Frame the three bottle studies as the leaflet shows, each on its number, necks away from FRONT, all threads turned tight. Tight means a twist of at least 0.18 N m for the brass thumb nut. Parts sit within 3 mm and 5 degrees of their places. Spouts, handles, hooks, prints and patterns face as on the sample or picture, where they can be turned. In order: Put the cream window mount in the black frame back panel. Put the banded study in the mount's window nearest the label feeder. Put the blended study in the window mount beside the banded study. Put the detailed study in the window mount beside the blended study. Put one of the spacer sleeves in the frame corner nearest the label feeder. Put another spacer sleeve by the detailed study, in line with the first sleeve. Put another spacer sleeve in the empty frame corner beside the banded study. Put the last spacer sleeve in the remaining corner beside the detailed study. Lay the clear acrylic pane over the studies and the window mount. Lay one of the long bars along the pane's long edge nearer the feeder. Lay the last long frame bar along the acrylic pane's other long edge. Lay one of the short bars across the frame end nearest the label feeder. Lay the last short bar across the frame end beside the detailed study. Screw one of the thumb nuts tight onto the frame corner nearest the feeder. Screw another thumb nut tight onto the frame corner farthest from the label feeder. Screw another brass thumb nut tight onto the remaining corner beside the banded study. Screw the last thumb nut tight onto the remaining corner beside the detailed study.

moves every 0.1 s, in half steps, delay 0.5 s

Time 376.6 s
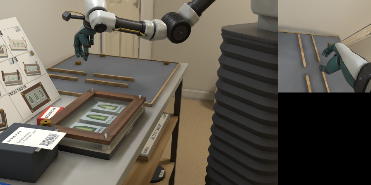C521 R448582573500600500451500587038t515520624i524573625m507574625r490540566l479539560e537552571

R490496552500468500500
R491496555499464502500
R490496557499462502500
R488496556500460500500
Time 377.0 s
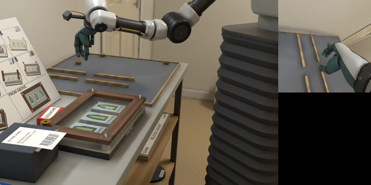C521 R448582573500600500449500586038t515520624i524573625m507574625r490540566l479539560e537552572

R488494556500460500500
R488494556500460500500
R490496557499462502500
R490496557499462502500
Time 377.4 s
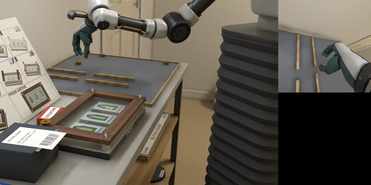C521 R446582583500600500432500574038t515520624i524573625m507574625r490540566l479539560e539554586

R490496557499462502500
R488494556500460500500
R488494556500462500500
R488494556500462500500
